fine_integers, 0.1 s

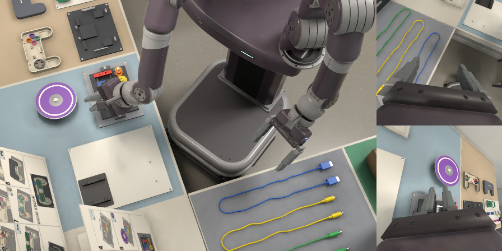R 520 -194 80, 33 -66 -68, -25 -75 61, 19. L 343 285 106, 65 -14 -74, -28 -96 -7, 94. Base. Camera 938 395 1521, -34 -21 -92, -61 79 4
51953,-19436,8041,23725,-1505,5247,1920,34252,28505,10556,28610,-4514,11117,9400,0,0,0

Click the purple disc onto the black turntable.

52997,-20065,7811,22569,-963,4172,1920,34248,28505,10535,28603,-4522,11132,9400,-3,5,0
